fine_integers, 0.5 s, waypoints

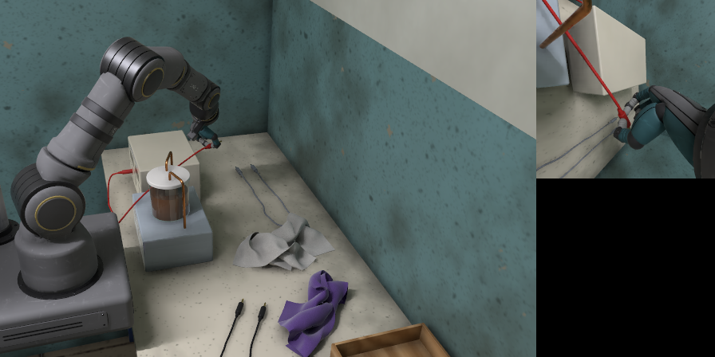R 436 380 170, 51 3 -86, -38 91 -19, 1, tips 15 29 90, 17 49 92, 5 38 53. Base. Camera 137 -900 836, 29 82 -50, 95 -31 4
43643,38023,17040,-5775,25452,-1157,125,1475,2933,8997,1708,4852,9162,549,3784,5295,0,0,0

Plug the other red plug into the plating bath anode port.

31922,38746,23227,-4845,25440,-3659,0,1546,3717,8611,1704,4010,8700,549,3786,5286,8,0,0
